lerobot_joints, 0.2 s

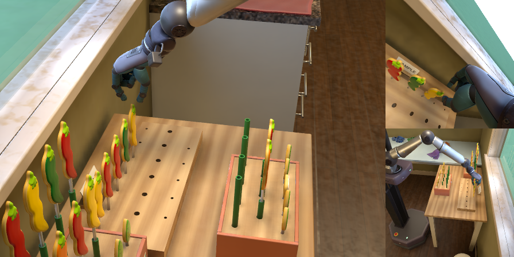R joints -22 63 -10 60 -10 21 18, 752 192 212, 2 -12 -99, 99 16 0, 12, tips 15 28 124, 15 66 125, 6 43 74, -10 40 66, -21 39 59. Torso joints 821. Base. Camera 250 1181 863, 28 -78 -56, -94 -34 2
{"j1.pos": -22.3, "j2.pos": 63.5, "j3.pos": -9.6, "j4.pos": 60.5, "j5.pos": -10.4, "j6.pos": 20.8, "j7.pos": 17.9, "grip.pos": 13, "thumb_x.pos": 15.4, "thumb_y.pos": 27.7, "thumb_z.pos": 124.1, "index_x.pos": 15.5, "index_y.pos": 66.5, "index_z.pos": 125.4, "middle_x.pos": 6.5, "middle_y.pos": 43.4, "middle_z.pos": 73.9, "ring_x.pos": -10.0, "ring_y.pos": 40.1, "ring_z.pos": 66.2, "little_x.pos": -21.2, "little_y.pos": 39.2, "little_z.pos": 59.3, "t1.pos": 820.8, "forward.pos": 0.0, "left.pos": 0.0, "turn_left.pos": 0.0}

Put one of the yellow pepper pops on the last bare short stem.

{"j1.pos": -22.2, "j2.pos": 65.0, "j3.pos": -9.7, "j4.pos": 59.7, "j5.pos": -10.3, "j6.pos": 20.1, "j7.pos": 18.1, "grip.pos": 13, "thumb_x.pos": 15.4, "thumb_y.pos": 27.7, "thumb_z.pos": 124.1, "index_x.pos": 14.8, "index_y.pos": 66.9, "index_z.pos": 125.1, "middle_x.pos": 6.5, "middle_y.pos": 43.3, "middle_z.pos": 74.0, "ring_x.pos": -10.1, "ring_y.pos": 40.2, "ring_z.pos": 66.1, "little_x.pos": -21.0, "little_y.pos": 39.1, "little_z.pos": 59.3, "t1.pos": 820.8, "forward.pos": 0.1, "left.pos": 0.2, "turn_left.pos": 0.0}
